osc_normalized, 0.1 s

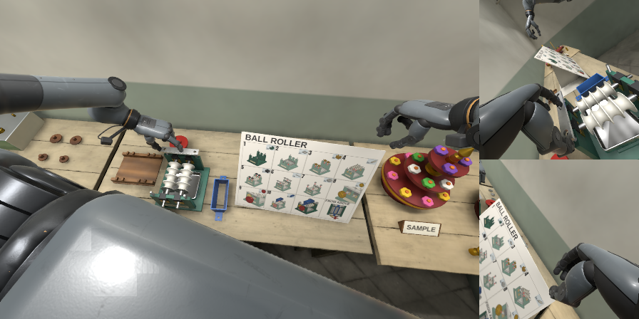R 521 -215 1148, 0 -1 -100, 78 62 0, 21, tips 17 28 123, 25 66 125, 6 65 125, -13 40 67. L 379 398 959, 5 -15 -99, -36 92 -15, 44, tips 17 -6 124, 27 -88 126, 6 -45 63, -14 -43 57. Base. Head 22 60. Camera 112 25 1547, 46 18 -87, 37 -93 0

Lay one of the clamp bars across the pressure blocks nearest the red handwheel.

[0.000, 0.000, 0.000, 0.000, 0.000, 0.000, 0.55, 0.000, 0.000, 0.000, 0.000, 0.000, 0.000, 0.000, 0.000, 0.000, 0.000, 0.000, 0.000, 0.000, 0.000, -0.007, 0.000, 0.000, 0.000, 0.39, 0.000, 0.000, 0.000, 0.000, 0.000, 0.000, 0.000, 0.000, 0.000, 0.000, 0.000, 0.000, 0.000, 0.000, 0.000, 0.000, 0.000]
